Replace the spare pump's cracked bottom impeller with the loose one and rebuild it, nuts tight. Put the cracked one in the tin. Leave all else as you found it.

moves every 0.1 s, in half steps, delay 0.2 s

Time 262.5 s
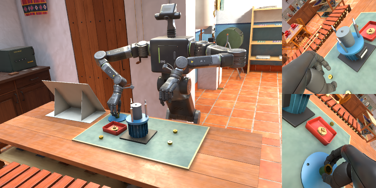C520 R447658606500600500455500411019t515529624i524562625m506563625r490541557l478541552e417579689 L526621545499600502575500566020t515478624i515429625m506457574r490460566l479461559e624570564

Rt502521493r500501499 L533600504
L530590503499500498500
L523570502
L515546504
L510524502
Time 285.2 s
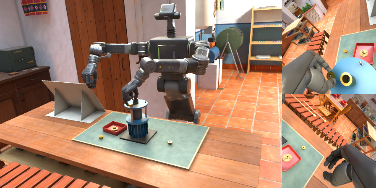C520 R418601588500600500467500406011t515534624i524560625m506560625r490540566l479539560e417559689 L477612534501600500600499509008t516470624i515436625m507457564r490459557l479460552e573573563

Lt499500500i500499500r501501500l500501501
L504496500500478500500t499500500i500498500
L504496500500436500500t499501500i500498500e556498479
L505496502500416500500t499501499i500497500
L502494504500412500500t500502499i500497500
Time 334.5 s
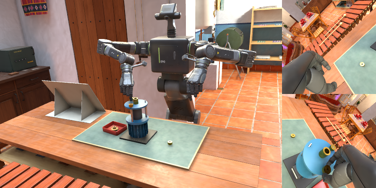C520 R477612556499600500499500400010t515529625i515564626m507543574r490540566l479539560e433551646 L555601515500600500560500580021t515478624i515428625m507457574r490460566l479461559e638571570

R499498503500574500500t501512497m500500497r500500497l501500497e523514469
R499498503500602500500t501513497i501490497m500500497r500500497l501500497
R498498501500614500500i501489497m500500497r500500497
R500498500500618500500m500500497r499500497l500500498e577490431
R499498503501620502500t502512497m500500497r499500497l500500498
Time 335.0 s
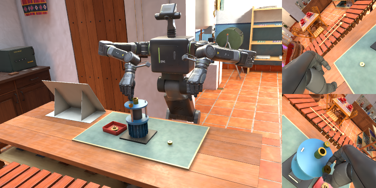C520 R476612556500600500459501409008t514530624i516563625m507544571r491540563l479539556e437553640 L555601515500600500560500580021t515478624i515428625m507457574r490460566l479461559e638571570

R499498503501618502500e592500434
R499498503501620502500t504512497m500500497r500501497l500501498
R499496503501620502500
R499498503503618501500i501490497
R500498504502590499500t502506499i501495499r499500500e577522466
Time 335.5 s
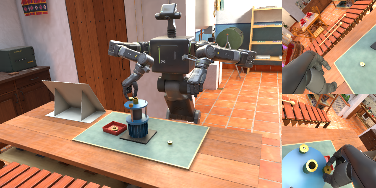C520 R476612556501600500401501489008t513530624i515563625m507544566r490540559l479540553e457553624 L555601515500600500560500580021t515478624i515428625m507457574r490460566l479461559e638571570

R502498504500544500500t500499500i501500500m500500501r500499501l500499501
R499498503498484501500i500501500
R499498503498428501500t500497500r500500501e452462524
R498496505500394500500t500497500i500501499m500500501e428442540
R499496507502386499500t500496500i500502500
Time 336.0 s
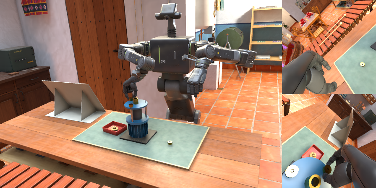C520 R477612555500600500412500547009t513530624i516565626m507544565r490540558l478540553e469557617 L555601515500600500560500580021t515478624i515428625m507457574r490460566l479461559e638571570

R500498504500384500500t501497500i500504500m500500502r500500502l501500502
R499500503499384498500i500503500l500500503
R499498503499384498500m499500506r500501504
R499496503499384498500t501502500i500499500m499500507r500500504l500500505
R499496503499386498500t501506500i500495500r500500505e431516563
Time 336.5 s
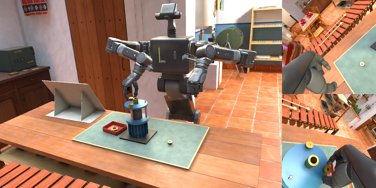C520 R477613556500600500414500448016t514525624i515569626m507544568r490540560l479539555e449548630 L555601515500600500560500580021t515478624i515428625m507457574r490460566l479461559e638571570

R499498503499394498500e445514556
R498498501497412499500t500505500i500495500e464508540
R497498499497450499500t500499500
Rt499504499i500495499m500500499r500500499l501500499
Rt499509497i501492497m500500497r500500497l501500497
